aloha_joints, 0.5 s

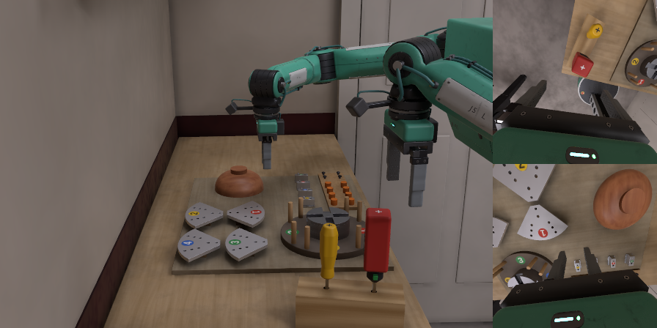R joints 79 35 -82 96 -99 92 -117, 608 -146 138, 1 0 -100, -3 -100 0, 36. L joints 47 74 -25 123 94 -115 44, 429 416 277, 0 0 -100, 0 -100 0, 110. Torso joints 695. Base. Camera 743 1322 635, -5 -95 -32, -100 6 -2
[0.829, 1.293, -0.443, 2.149, 1.633, -2.008, 0.761, 1.00, 1.386, 0.603, -1.436, 1.682, -1.730, 1.610, -2.046, 0.33, 0.695, 0.000, 0.000, 0.000]

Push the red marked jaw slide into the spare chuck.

[0.829, 1.292, -0.444, 2.146, 1.631, -2.009, 0.758, 1.00, 1.271, 0.918, -1.461, 2.008, -1.797, 1.524, -1.995, 0.33, 0.695, 0.000, 0.000, 0.000]
